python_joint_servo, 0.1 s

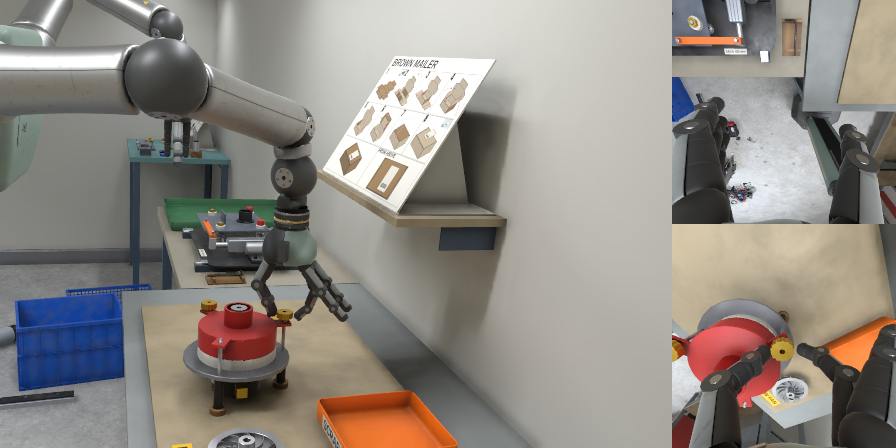R joints 99 36 -110 89 -75 7 165, 576 -232 158, 0 -1 -100, 92 -38 0, 29, tips 0 -24 145, 23 101 130, 0 23 146, -23 100 131. L joints -8 132 7 127 -60 30 -129, 398 391 323, 0 0 -100, 0 -100 0, 126, tips 0 76 145, 23 -74 147, 0 -74 147, -23 -74 147. Torso joints 838. Base. Camera 372 -1280 572, 25 94 -23, 97 -24 8
right.servo_j([1.723, 0.625, -1.925, 1.549, -1.312, 0.120, 2.883])
right.gripper.move(0.029)
right.move_thumb(0.000, -0.024, 0.145)
right.move_index(0.023, 0.101, 0.130)
right.move_middle(0.000, 0.023, 0.146)
right.move_ring(-0.023, 0.100, 0.131)
left.servo_j([-0.144, 2.297, 0.125, 2.208, -1.047, 0.521, -2.259])
left.gripper.move(0.126)
left.move_thumb(0.000, 0.076, 0.145)
left.move_index(0.023, -0.074, 0.147)
left.move_middle(0.000, -0.074, 0.147)
left.move_ring(-0.023, -0.074, 0.147)
torso.move(0.838)
base.move(0.000, 0.000, 0.000)

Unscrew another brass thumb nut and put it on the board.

right.servo_j([1.724, 0.624, -1.927, 1.548, -1.311, 0.122, 2.872])
right.gripper.move(0.025)
right.move_thumb(0.000, -0.021, 0.145)
right.move_index(0.023, 0.102, 0.129)
right.move_middle(0.000, 0.020, 0.146)
right.move_ring(-0.023, 0.102, 0.129)
